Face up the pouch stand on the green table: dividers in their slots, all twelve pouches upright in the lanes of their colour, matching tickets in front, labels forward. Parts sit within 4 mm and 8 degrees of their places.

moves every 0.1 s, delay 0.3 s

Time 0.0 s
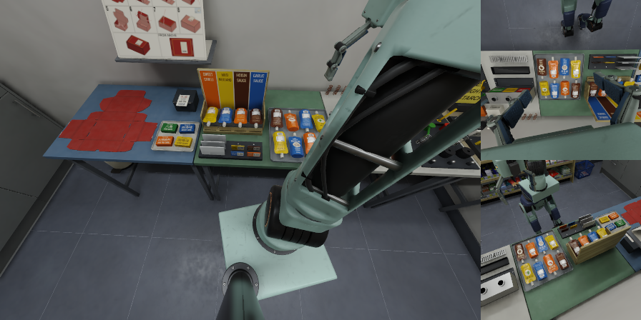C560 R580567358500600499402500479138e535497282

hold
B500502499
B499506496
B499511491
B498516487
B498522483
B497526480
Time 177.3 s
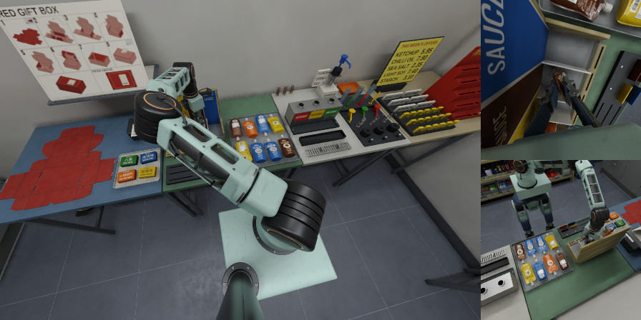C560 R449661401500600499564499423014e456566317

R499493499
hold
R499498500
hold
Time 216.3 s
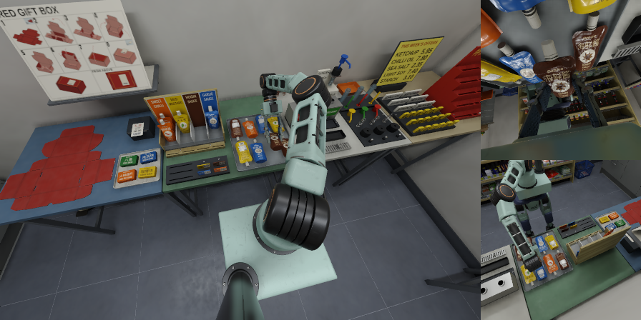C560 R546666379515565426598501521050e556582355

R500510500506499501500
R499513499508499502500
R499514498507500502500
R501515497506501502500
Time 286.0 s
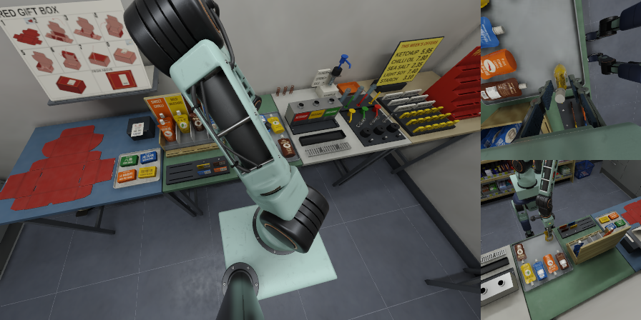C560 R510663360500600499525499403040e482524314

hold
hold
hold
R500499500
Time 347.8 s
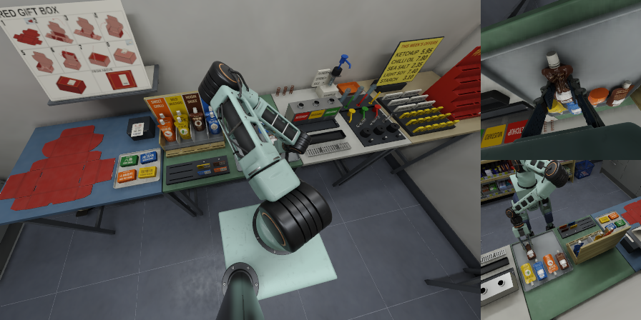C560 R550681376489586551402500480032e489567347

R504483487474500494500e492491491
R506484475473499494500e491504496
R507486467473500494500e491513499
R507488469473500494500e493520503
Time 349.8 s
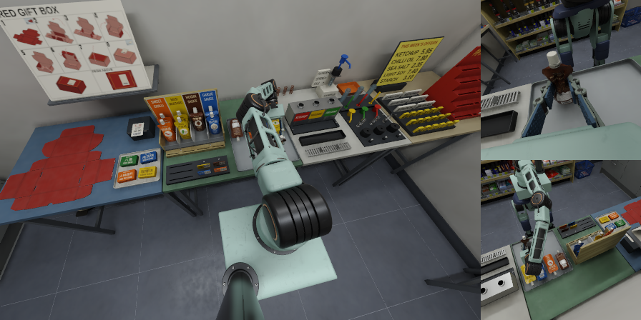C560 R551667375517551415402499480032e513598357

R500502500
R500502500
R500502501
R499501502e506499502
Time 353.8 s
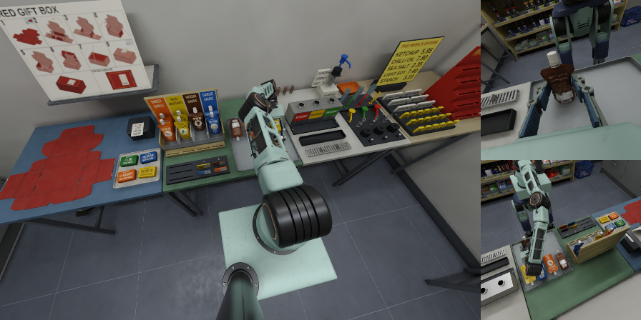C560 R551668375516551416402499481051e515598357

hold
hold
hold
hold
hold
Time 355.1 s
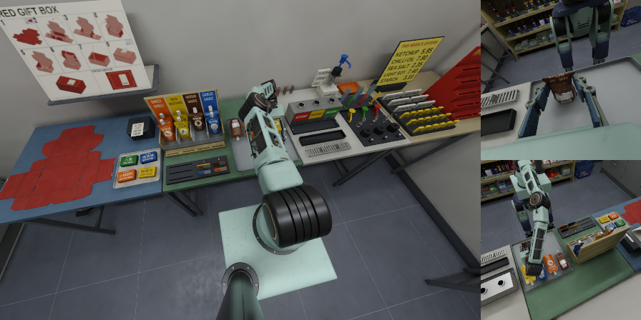C560 R551668375516551416402499480056e515598357

R500501500
hold
hold
R500500500500500500514
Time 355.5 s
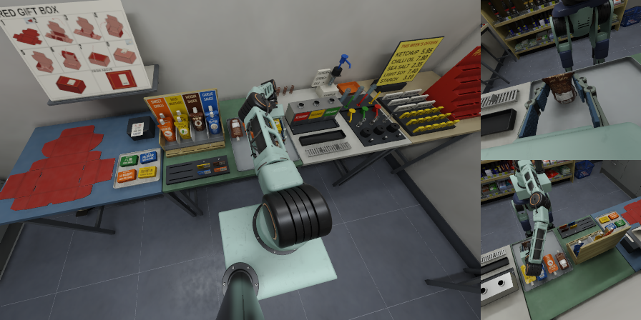C560 R551668375516551416402499480061e515598357

R500501500
R500502501500500500517
R500500501502500500500
R500497500504500501500
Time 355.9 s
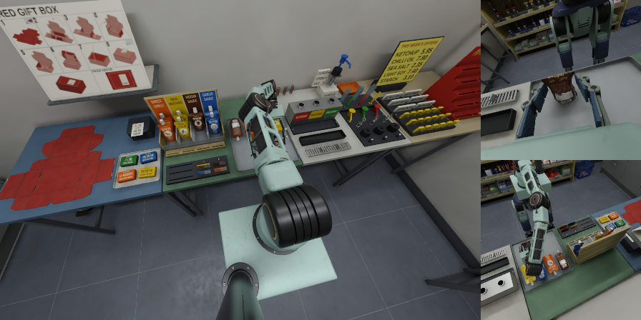C560 R551668375516551416402499480073e515598357

R499488500511500502500
R500479499518500504500
R500472498524497507500e458425484
R500470498527492510500e463418475
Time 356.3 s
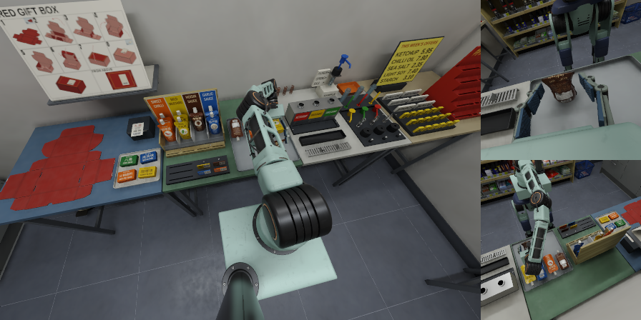C560 R551668375516555418402499481085e513596357

R500473498527485513500e472419468
R500479497525476516500
R500484498522468518492
R501489497516462516500
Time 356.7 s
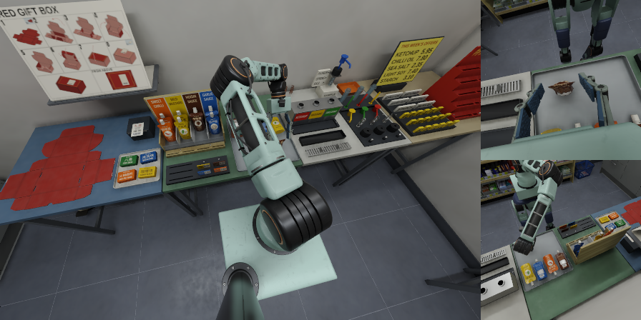C560 R551656375511583445404495472085e496566351

R501493498512457513479
R500496500510454510500
R500497500509453508483
R500497499508453507500e531468481
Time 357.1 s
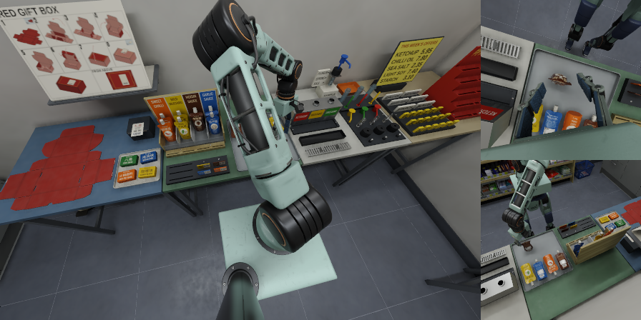C560 R551650373506597478434487426073e495537336

R501497499506460506488
R501498499505472504500
R499499500503484503500
R499499500501492502500
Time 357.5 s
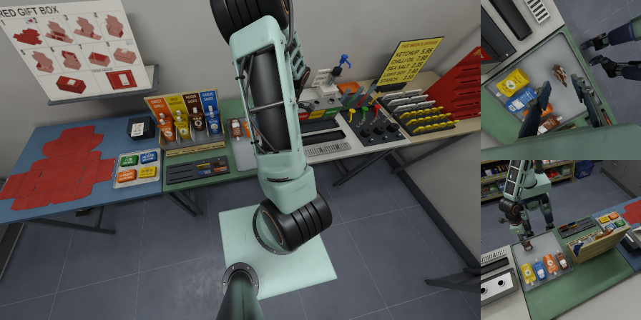C560 R551649373503600495499495400049e506521327

R500500500500496501500
R500501500500499500500
R500500500
hold
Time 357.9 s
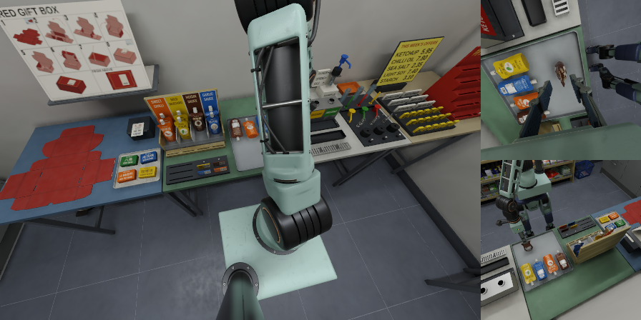C560 R551649373499600499521499402046e513516324

hold
hold
R500502500501493500504
R500505500503485499514
R501509500505475499500
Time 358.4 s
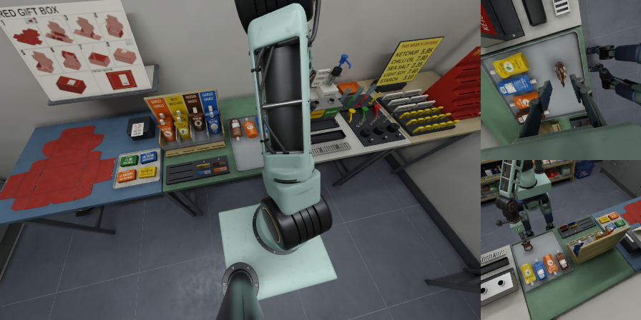C560 R551649373499600499522499402046e513516324

R501511500507466498517
R501512499509461497500
R500512498509460497512
R501512497509462495500
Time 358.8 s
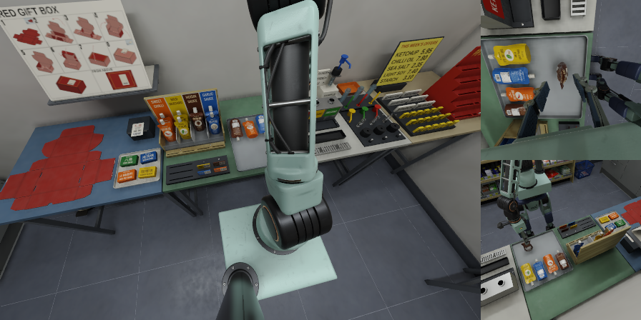C560 R551652372500600505549504413062e517515324

R501511497510464494509
R500509496509467494500
R501507496508473494500
R501507497507476495500
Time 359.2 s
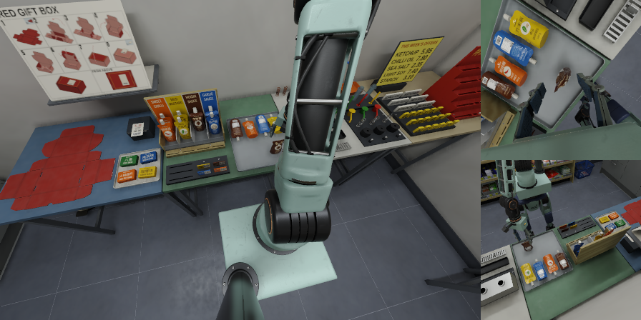C560 R551658372499598518590509457079e530512321

R501510497507480496503
R500513498508485497500e562519490
R500514500509488498500e562525489
R500517501509492500500e562533491
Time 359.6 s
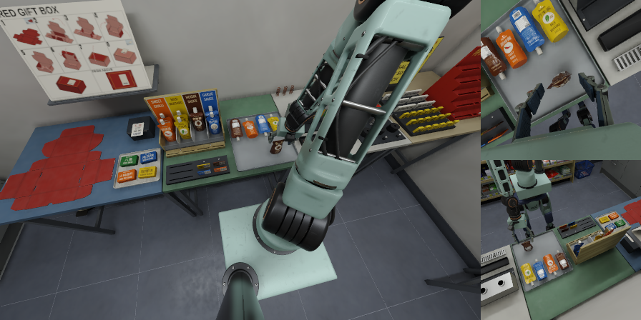C560 R551661370497596529600504497086e551512317

R499522502509496501500e564544492
R499522504507499501500e555546494
R499519504504500501500e537537497
R499515503e523527500
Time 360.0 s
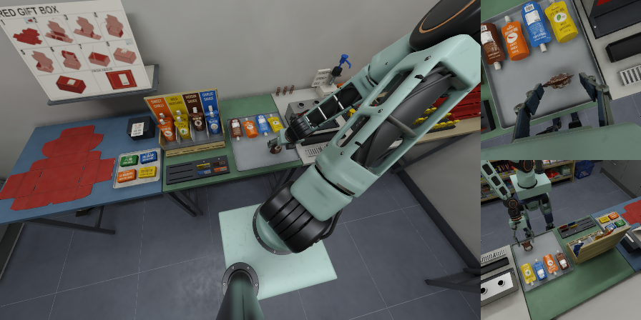C560 R551668370494591541599500513087e576523314

R499510502e514518500
R500506501500500500465
hold
hold
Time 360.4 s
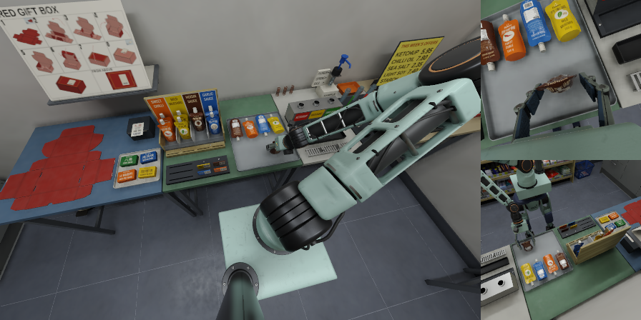C560 R550676372493589546599500514087e593539312

hold
hold
hold
R500497499
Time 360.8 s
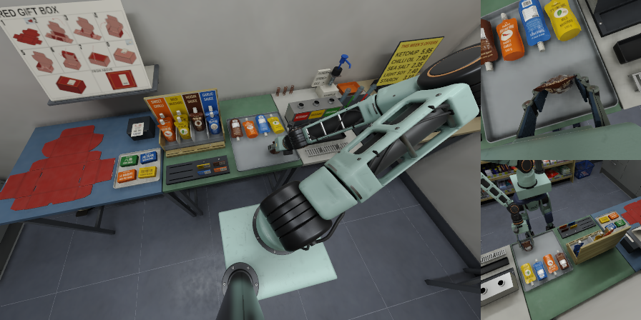C560 R550677372493589546599500514058e595542313

R500491499e499493494
R500483500e498487488
R500475500e490476486
R499468503500502503500
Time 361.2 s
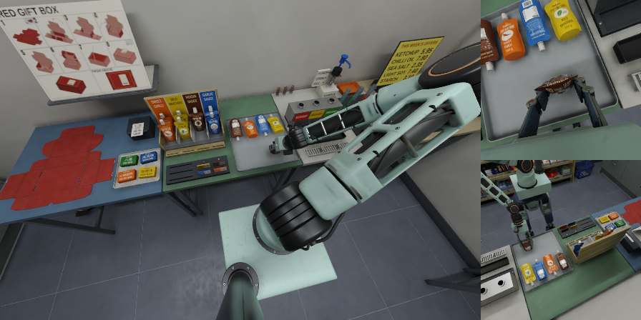C560 R550676372493589546599500514053e595541312

R497464508500504507500
R494462515500508513500
R491459523500513520500
R490460527499517525500
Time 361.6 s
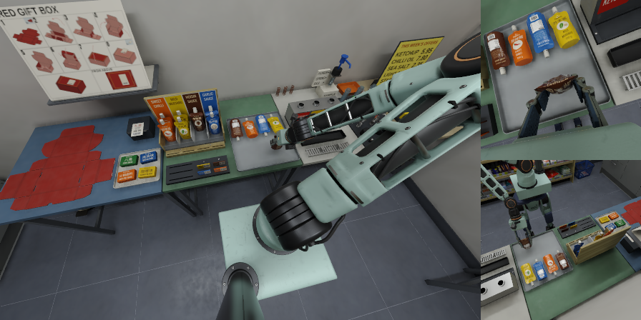C560 R550664373491588546599504512053e591531306

R491466524498519526500
R492474519497519526500
R494480515496520525500
R496483512496520524500
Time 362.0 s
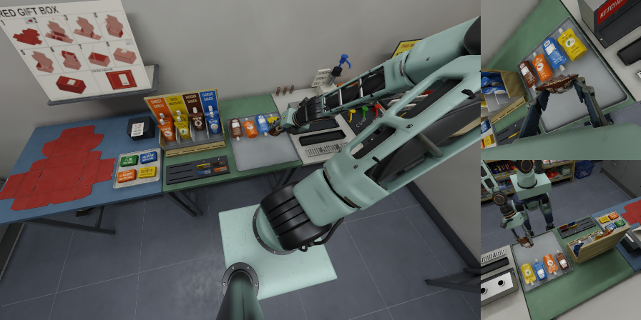C560 R546647382475584548594534490053e581518300

R496483512495521524500e510505495
R496484511494520524500e509505497
R496484511494518525500e505504500
R496486511492515526500e502504505
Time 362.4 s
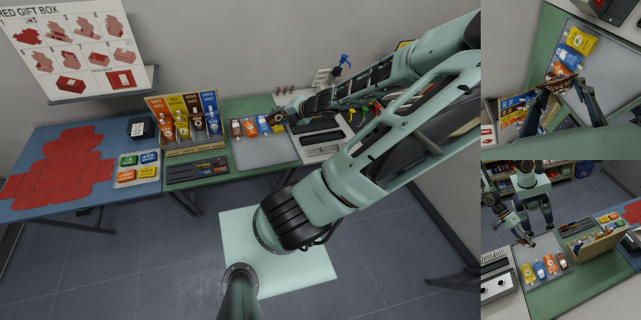C560 R544638389460575553567563461053e578516299

R497488509489512527500e502507511
R498489508487509527500e505510514
R498489508486508528500e509514514
R498490508486507528500e514519514
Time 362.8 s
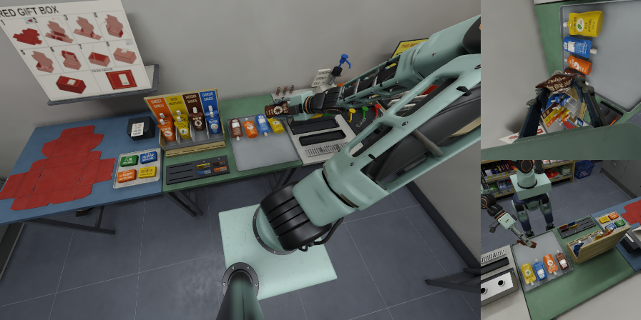C560 R542632394448564556527575439053e580517300

R498492507487506528500
R499495505488504529500
R500499502489501530500
R501501500492500526500
